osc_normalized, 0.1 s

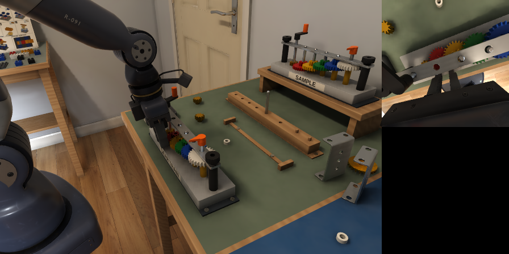R 358 -98 863, 11 -6 -99, -45 -89 0, 19. Base. Camera 17 -516 1215, 62 59 -52, 66 -75 -6

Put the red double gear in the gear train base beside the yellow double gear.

[0.000, 0.000, 0.000, 0.000, 0.000, 0.000, 1.00, 0.000, 0.000, 0.000]
